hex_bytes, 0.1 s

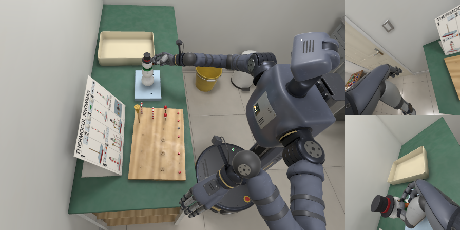R -51 891 930, -92 28 -28, -18 34 92, 1, tips 17 35 105, 19 56 108, 7 44 65, -10 42 57, -22 41 52. L 139 740 170, 0 100 0, 88 0 48, 96, tips 15 12 123, 21 -106 124, 4 -106 125, -13 -107 122, -28 -104 102. Base. Camera 1090, 6 84 54, 100 -7 0

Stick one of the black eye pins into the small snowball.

7F47F67EB7B381D818FFF800800800800800800800800800800800800800800800800800800800800800000800800800800800800800800800800800800800800800800800800
